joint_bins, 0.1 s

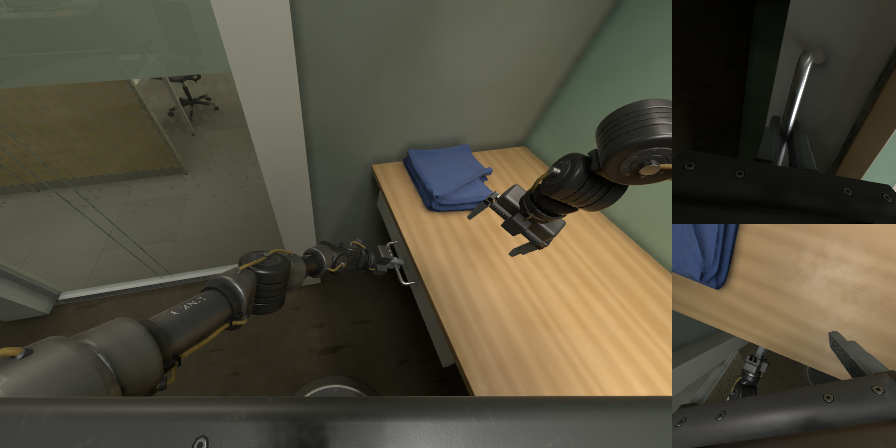R joints 112 61 -114 128 -71 -7 24, 461 -366 1042, 26 5 -97, -73 -65 -23, 108. L joints 49 -13 -102 28 -6 23 -36, 539 -213 757, 15 -86 -48, 9 -47 88, 12. Torso joints 805. Base. Head 0 52. Camera 126 0 1496, 62 0 -78, 0 -100 0

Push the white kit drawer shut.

128 128 128 128 128 128 128 250 128 133 129 136 127 125 128 0 128 128 128 128 128 128
